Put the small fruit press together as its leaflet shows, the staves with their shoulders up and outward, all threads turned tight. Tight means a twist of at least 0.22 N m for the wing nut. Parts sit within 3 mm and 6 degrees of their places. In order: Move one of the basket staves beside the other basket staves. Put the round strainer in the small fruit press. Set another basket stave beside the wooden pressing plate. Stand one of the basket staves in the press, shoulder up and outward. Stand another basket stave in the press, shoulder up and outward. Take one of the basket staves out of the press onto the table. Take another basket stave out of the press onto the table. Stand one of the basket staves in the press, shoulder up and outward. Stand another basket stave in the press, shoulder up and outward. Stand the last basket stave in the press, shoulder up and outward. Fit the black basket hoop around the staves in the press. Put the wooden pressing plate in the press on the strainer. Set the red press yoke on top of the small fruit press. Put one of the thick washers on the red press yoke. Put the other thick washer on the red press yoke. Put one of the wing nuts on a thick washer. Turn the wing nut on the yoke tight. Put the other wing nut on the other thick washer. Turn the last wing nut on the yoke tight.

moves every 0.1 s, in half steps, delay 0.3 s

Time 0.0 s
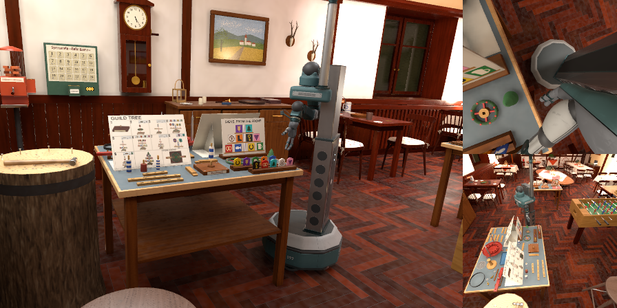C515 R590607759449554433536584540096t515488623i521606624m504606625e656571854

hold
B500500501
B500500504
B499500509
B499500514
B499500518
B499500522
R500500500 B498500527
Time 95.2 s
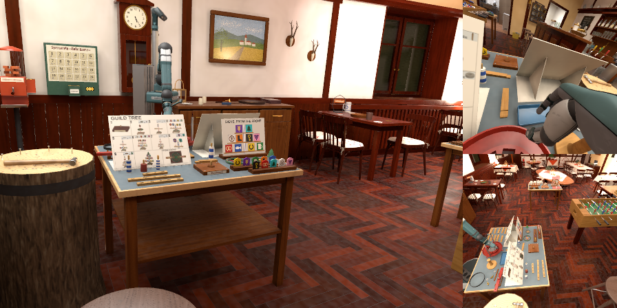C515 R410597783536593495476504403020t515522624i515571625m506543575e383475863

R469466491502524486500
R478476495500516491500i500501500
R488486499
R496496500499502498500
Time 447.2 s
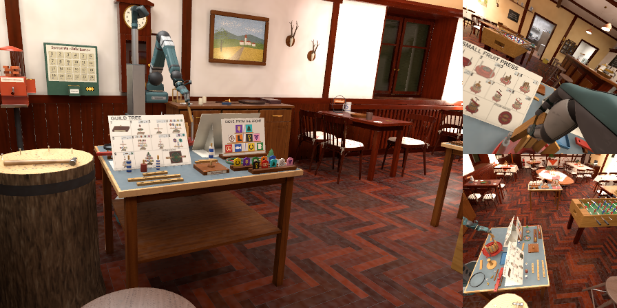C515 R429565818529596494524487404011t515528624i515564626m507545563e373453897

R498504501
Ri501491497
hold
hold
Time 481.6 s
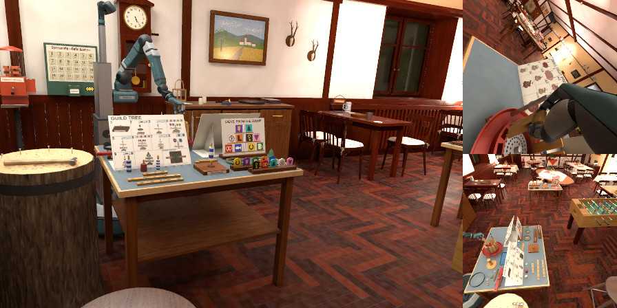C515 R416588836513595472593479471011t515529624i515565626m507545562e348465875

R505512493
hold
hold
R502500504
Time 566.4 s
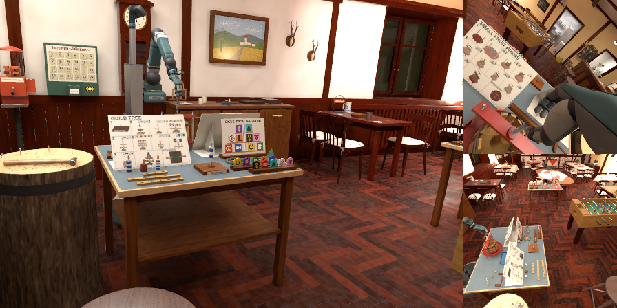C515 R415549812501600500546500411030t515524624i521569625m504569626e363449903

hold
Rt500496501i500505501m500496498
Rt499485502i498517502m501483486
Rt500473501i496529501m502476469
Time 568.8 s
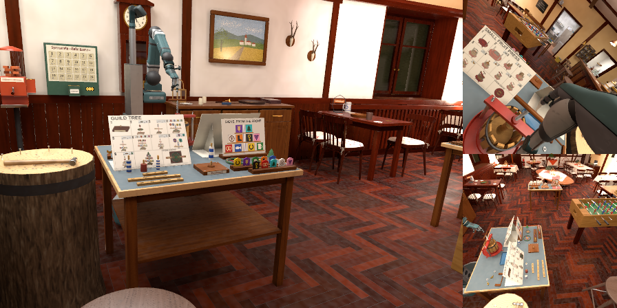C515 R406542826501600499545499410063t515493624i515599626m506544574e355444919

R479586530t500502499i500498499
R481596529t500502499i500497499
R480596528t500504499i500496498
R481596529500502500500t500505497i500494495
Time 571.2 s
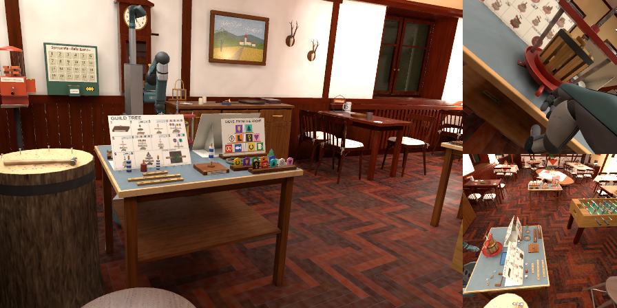C515 R386629857500600500541500409020t516522606i517569607m506544573e380492861

R499500498500500500500 B500500460
B500500449
B500500439
B500500432
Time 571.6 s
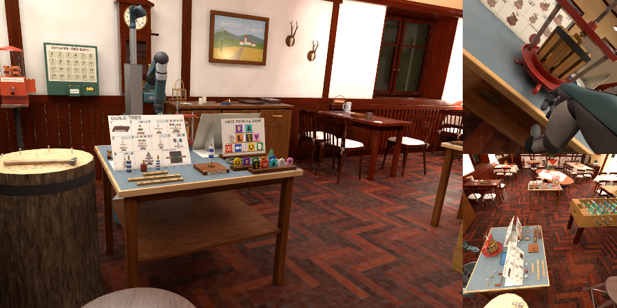C515 R382629854500600500536500407021t516522606i517572607m506544574e375492858

R498500501 B500500427
B500500424
B500500425
R500500500 B500500427
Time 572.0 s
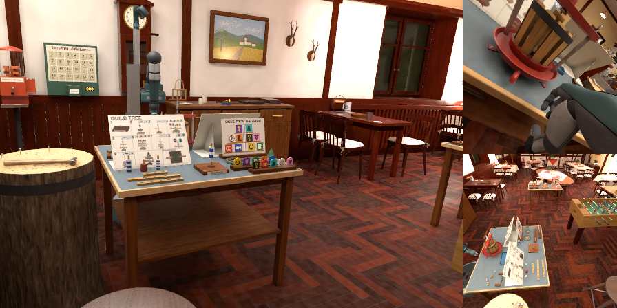C515 R368629846500600500518500402021t516522606i517572607m506544574e361492851

B500500433
B500500441
B500500452
B500500463
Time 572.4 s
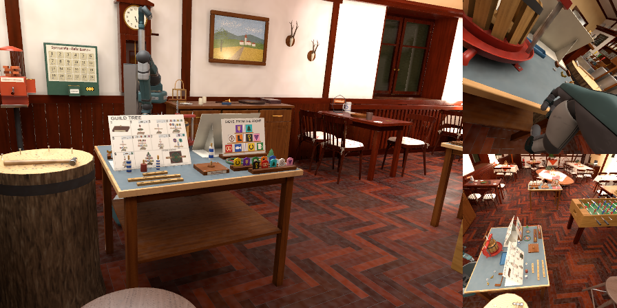C515 R350630841500600500495500400021t516522606i517572607m506544574e345492847

R500500500 B500500476
B500500489
R503500501
hold
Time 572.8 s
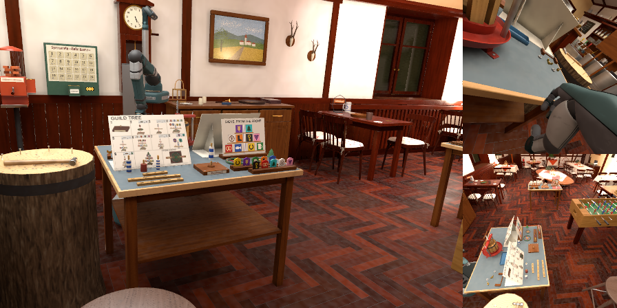C515 R339630840500600500482500402021t516522606i517572607m506544574e336492846

R500500500
hold
hold
R496500469
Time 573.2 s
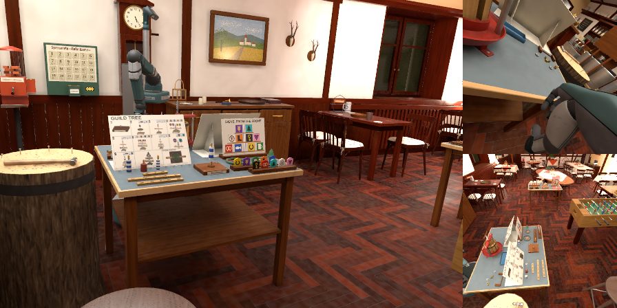C515 R338630840500600500481500402021t516522606i517572607m506544574e336492846

R488500435
R484500414
R484498405500498500500
R483498402
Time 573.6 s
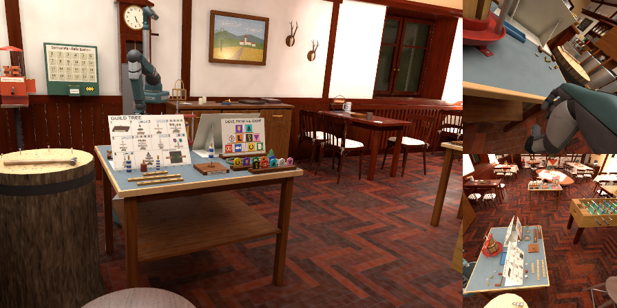C515 R338630835500600500481500402021t516522606i517572607m506544574e336490847

R482498400
R483498402
R483498402
R483500402
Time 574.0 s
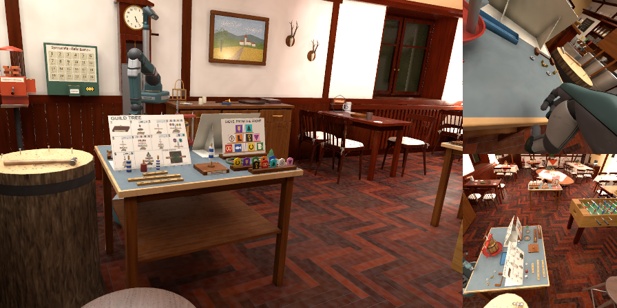C515 R334630815500600500482500402021t516522606i517572607m506544574e337489847

R483500402
R482498404
R481498402
R481498402
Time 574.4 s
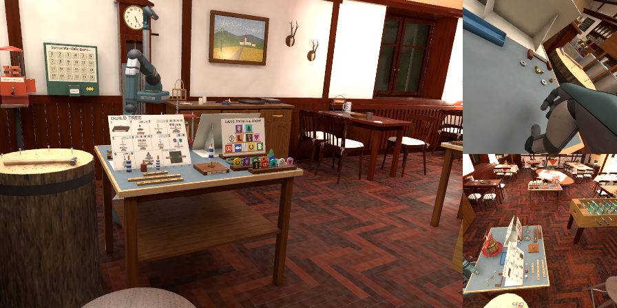C515 R331630793500600501482501402021t516522606i517572607m506544574e337493846

R483498406
R487498424
R490500447
R492500466
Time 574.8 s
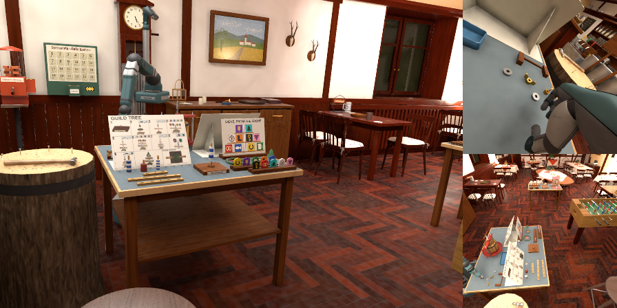C515 R327630772500600501482501402021t516522606i517572607m506544574e336501842

R496500478
R498500487
R499498494
hold
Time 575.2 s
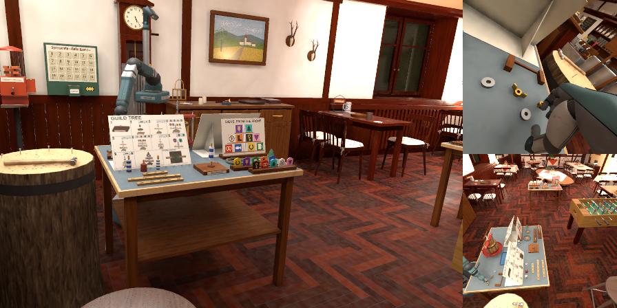C515 R326630761500600501482501402021t516522606i517572607m506544574e336506841

hold
R511518499500498500500
R521536497500496500500
R522542496500496500500
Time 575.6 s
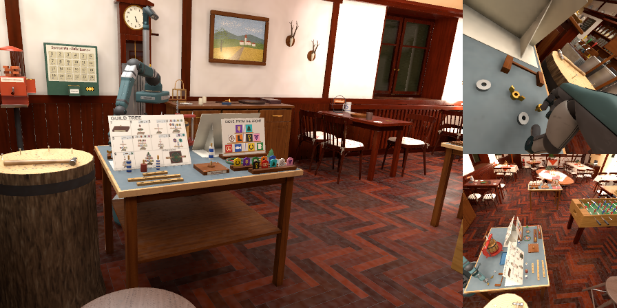C515 R325630760500600500482500402021t516522606i517572607m506544574e336506841

R519536497498496501500
R511522499
hold
hold
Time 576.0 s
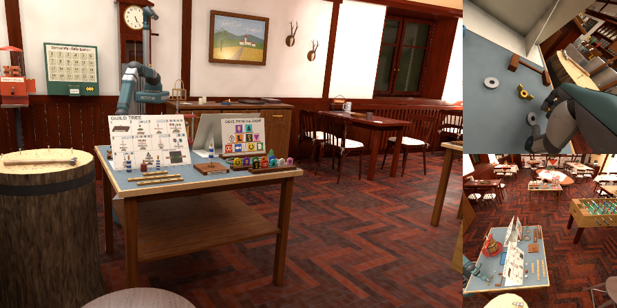C515 R329636759500600500485500401021t516522606i517572607m506544574e338513839

Rt501505500i500496500
hold
Ri501496500
Ri500496500
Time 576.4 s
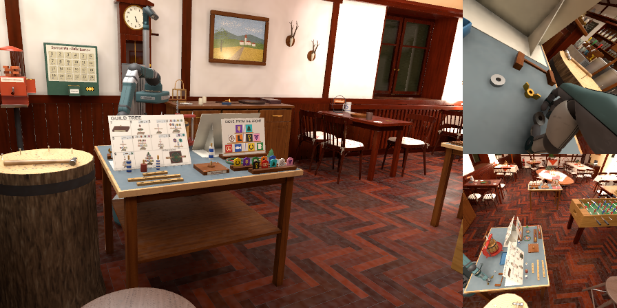C515 R330638760500600499485499401021t516522606i517572607m506544574e338514839

Ri500496500
Rt500501500i500496500
Rt500502500i500496500
Rt500503500i500496500
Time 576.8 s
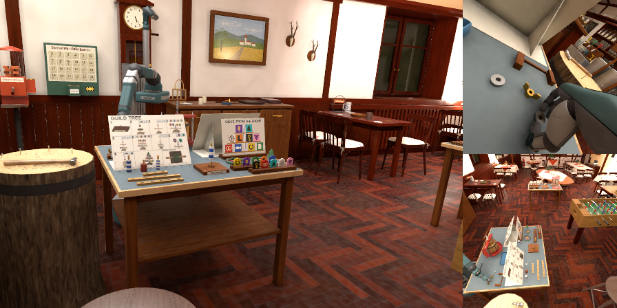C515 R330638760500600499485499401013t517527606i517567607m506544574e338514839

Ri500498500
Rt500500499
Rt500502498i500497498m500500497
hold
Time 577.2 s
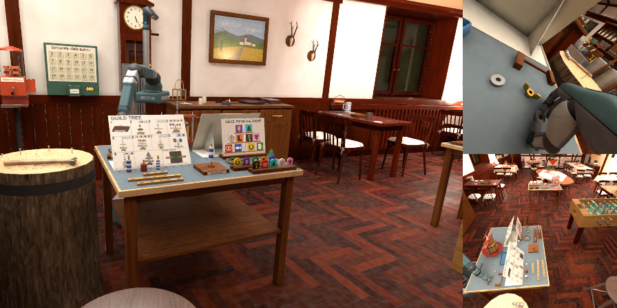C515 R330638759500600499485499401010t517529606i518564608m506544574e338514839

R500496500t501504499i501496498m500500497
R500476500t500503500m500500497
R503454501m500500497
R509438505502498499500t499501500i500497499m500500497
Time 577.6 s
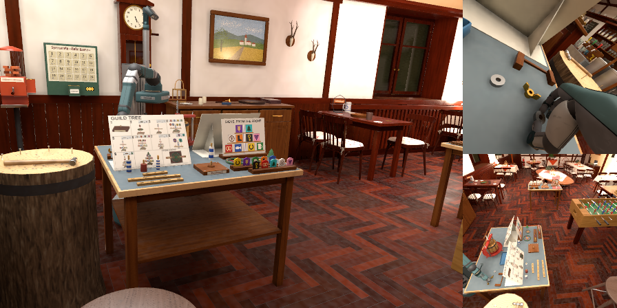C515 R330638759500600500485500401009t518529605i518564607m506544572e338513839

R517428507m500500497
R529418514500496500500
R539412521500494500500
R541410524500492500500t500502499i501496499m500500499
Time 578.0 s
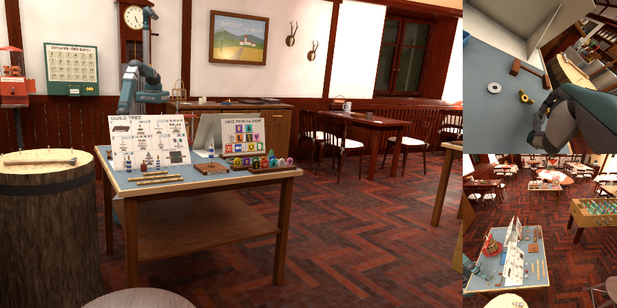C515 R331628760500600500486500401009t518530606i518564607m506544568e339502841

R543410523503492501500i501495498m500501498
R545410524502492499500t500503498
R546412526502492499500t500504498i501495497m500501498
R554418529502490499500i501494497m500500498
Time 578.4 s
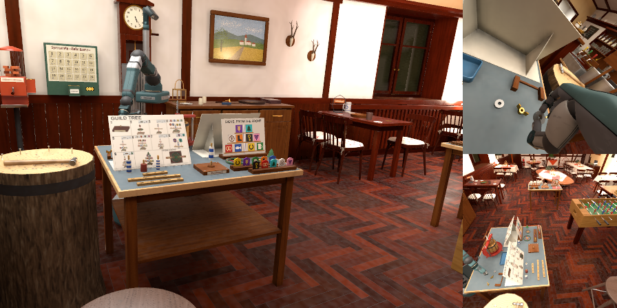C515 R339609765500600499491499400009t517530606i518564608m506544566e344485849

R562426532502488499500m500500498
R571434536502488499500
R578444540502486499500
R581454542500484500500
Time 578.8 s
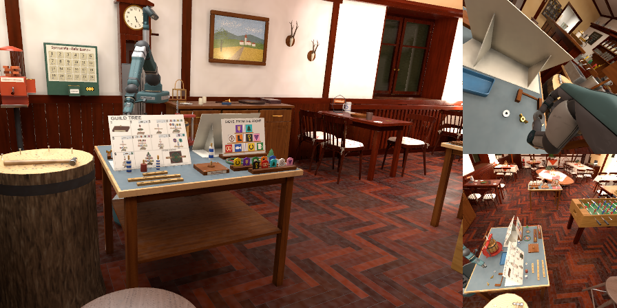C515 R349591771500600500497500400009t518530606i518564608m506545564e349470859

R585462545500482500500
R589470550502482499500
R590476551502482499500
R586480556502482499500
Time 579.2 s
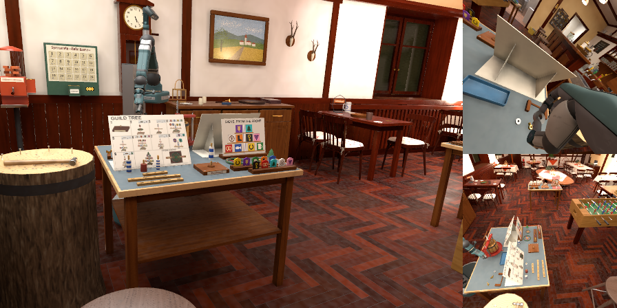C515 R365579780500600499508499400009t518530606i518563608m506545563e355461869

R578484555502482499500
R562488545500486500500
R542492531500490500500
R527494518t500503499i501495498
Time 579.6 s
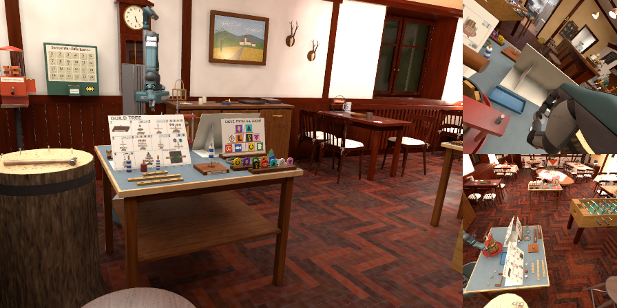C515 R382574792500600500522500402009t518530606i518563608m506545563e361456878

R516498510502498499500t500501499i501496498
R509500505i500497499m500500502
R505500502
Rt499500500m500499503
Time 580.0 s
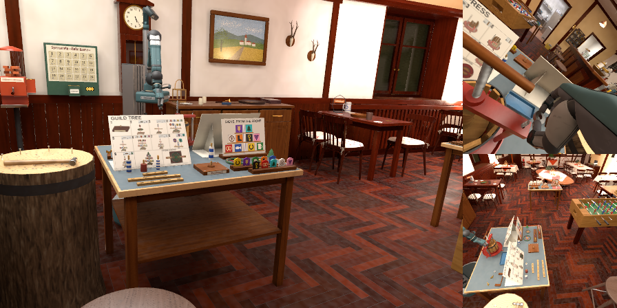C515 R390573798500600500528500404009t518530606i518563608m506545563e362454881

hold
hold
R499508503
R498518505
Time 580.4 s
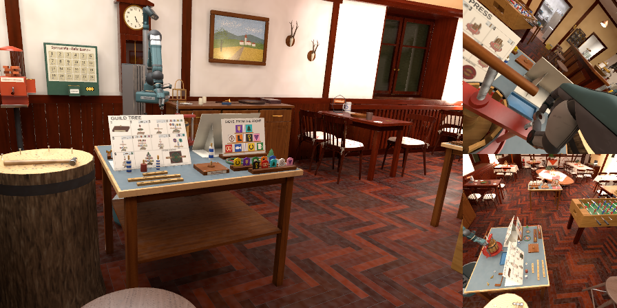C515 R391573798500600500528500404009t518530606i518564608m506544565e362454881

R498520505
R500518504
R500510504
hold
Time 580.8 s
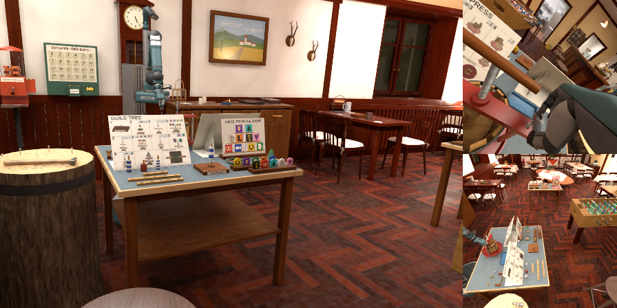C515 R391575799500600500528500404009t518529606i518563608m506544566e363455880

hold
hold
hold
R499502498
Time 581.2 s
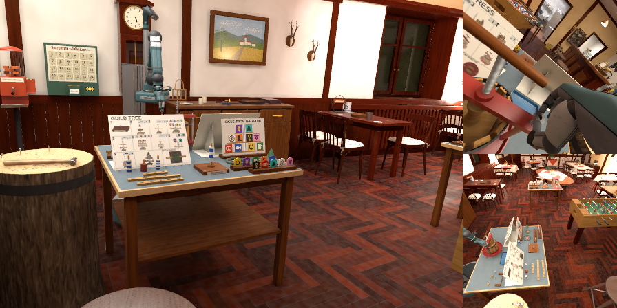C515 R391577800500600500528500404009t518529606i518563608m506544566e363456879

hold
R499502498
R499502498
R502502499
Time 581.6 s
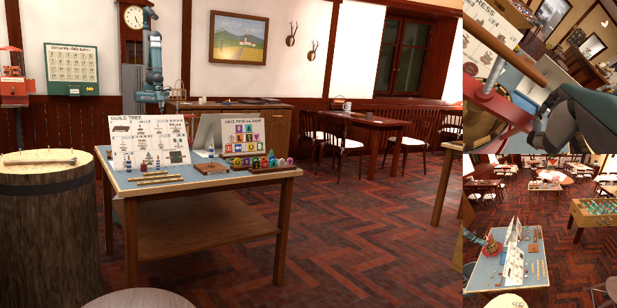C515 R390577799500600500528500404009t518529606i518563608m506544566e363456879

R504502500
R504502503500498500500
hold
R499502503
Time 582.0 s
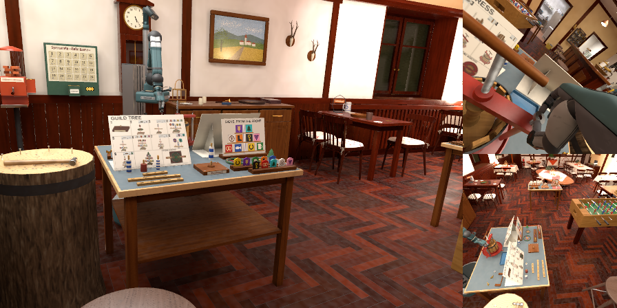C515 R391578799500600500528500404009t518529606i518563608m506544566e363456878

R497502504
R496502502
R497502499
R499502498
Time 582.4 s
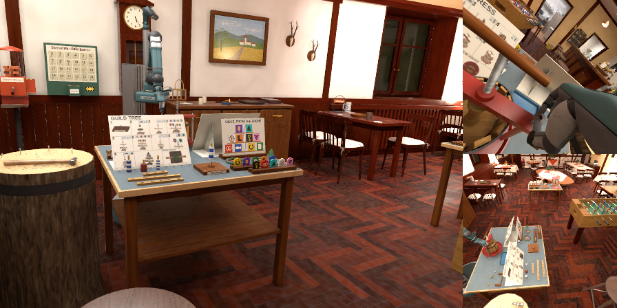C515 R391578800500600500529500404009t517529606i518563608m506544566e363456878

R499504498
R502504499
R502504499
R500504500
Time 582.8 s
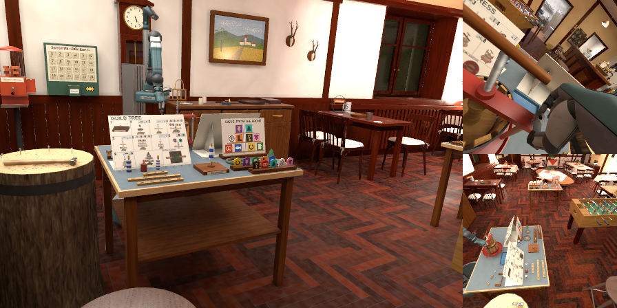C515 R390579800500600500529500404009t517529606i518563608m506544566e363456878

R500504500
hold
hold
R500500500
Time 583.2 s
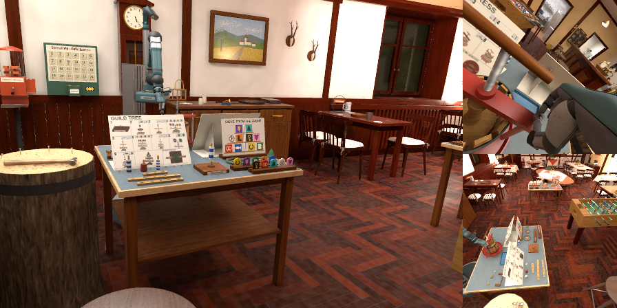C515 R391580799500600500529500404009t517529606i518563608m506544566e364457877

hold
R500506500500500500500
R500516500
R500518500i500498499
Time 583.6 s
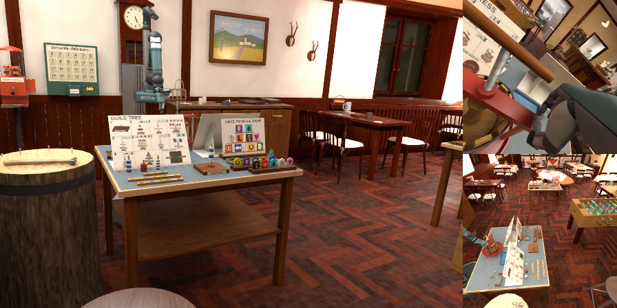C515 R391580799500600500529500404009t517529607i518563608m506544566e364457877

Ri500499500
Rt500498500i500502500
Rt499495501i499505500
R500500500
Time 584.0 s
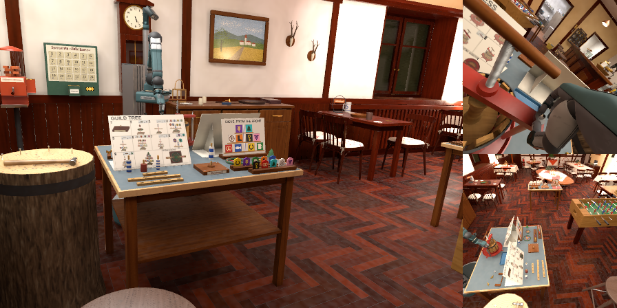C515 R391583799500600500529500404009t517529607i518563608m506544566e364458875

Rt500498500m500500501
Rm500500504
Rm500500506
Rm500500506
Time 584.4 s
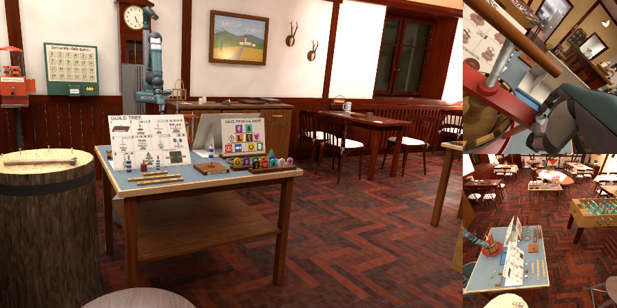C515 R391583799500600500529500404016t517525607i517568608m506544566e364458875

Rm500500504
hold
Rm500500501
Rm500500501
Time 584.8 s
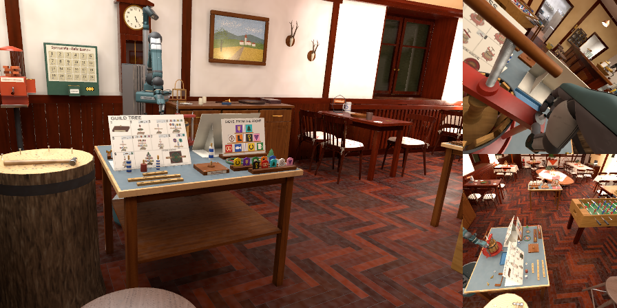C515 R391583799500600500529500404016t517525607i517568608m506544572e364458875

R499486498
R498460496
R485444483500504500500i500501500
R464444458500510500500
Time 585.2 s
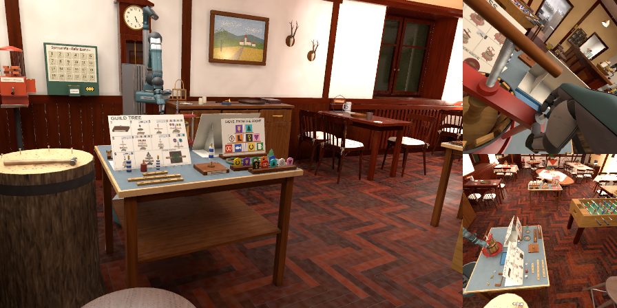C515 R391582799500600500529500404015t517525607i517568608m506543574e364458876

R448466436500514500500t500499500
R440496425500516500500
R440532427500516500500i500501500
R446562435500512500500t500499500
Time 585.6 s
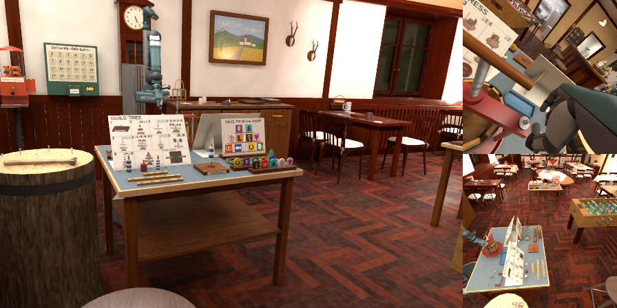C515 R386571793500600500524500403016t517525607i517569608m506543574e360456878

R452584443498510501500
R457594450498508501500
R461596457498508501500t500499500
R462596459498508501500
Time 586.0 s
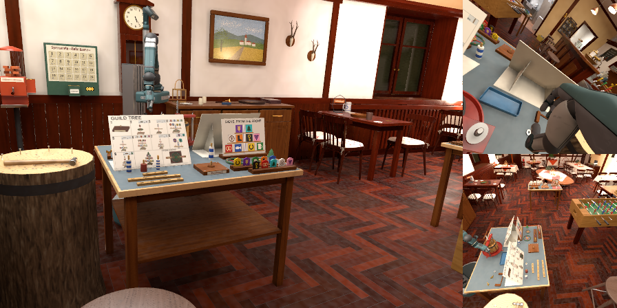C515 R375580778500600501514501401017t517524607i517570608m506544574e358466864

R462598459498508501500t500499500i500501500
R460598460498508501500
R460598460498506501500t500499500
R459596462498506501500
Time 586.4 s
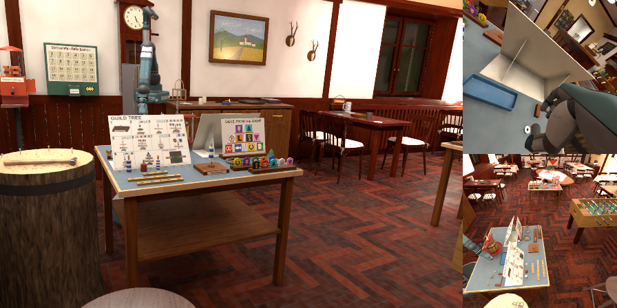C515 R367600768500600501508501400018t517523607i517570608m506544574e356482851

R464586467497506499500
R472566474497506499500
R479542484i500501500
R488524493
